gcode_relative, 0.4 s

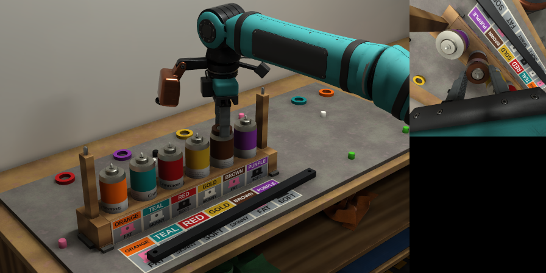R 670 -142 158, 0 0 -100, -67 74 0, 44. Base. Camera 29 897 738, 49 -75 -44, -84 -55 -1

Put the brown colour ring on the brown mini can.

G91 G1 X0.4 Y0.3 Z-0.2 A0.0 B0.0 C0.0 S56.6
